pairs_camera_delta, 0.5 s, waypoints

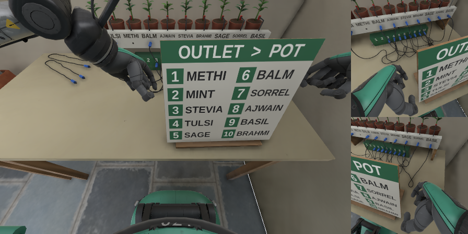R 358 -67 322, -52 71 47, 0 -56 83, 28, tips 16 17 106, 16 76 108, 6 44 75, -10 40 66, -21 39 59. L -55 -61 328, 50 73 47, 0 54 -84, 27, tips 16 -17 106, 16 -76 107, 6 -43 75, -10 -41 66, -22 -39 59. Base. Head 0 43. Camera 409, 0 -57 -82

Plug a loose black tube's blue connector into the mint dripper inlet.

R: position x=+24 y=-5 z=-7 rotation rx=+0.0 ry=+0.4 rz=-0.3 grip=+1 thumb thumb_x=+0 thumb_y=+0 thumb_z=+0 index index_x=+0 index_y=+0 index_z=+0 middle middle_x=+1 middle_y=+0 middle_z=+0 ring ring_x=+0 ring_y=+0 ring_z=+0 little little_x=+0 little_y=+0 little_z=+0 | L: position x=-25 y=-5 z=-7 rotation rx=-0.2 ry=+0.0 rz=+0.2 grip=+1 thumb thumb_x=+1 thumb_y=+1 thumb_z=+0 index index_x=+0 index_y=+0 index_z=+0 middle middle_x=+0 middle_y=+0 middle_z=+0 ring ring_x=+0 ring_y=+0 ring_z=+0 little little_x=+1 little_y=+0 little_z=-1 | base forward=+0 left=+0 turn_left=+0.0
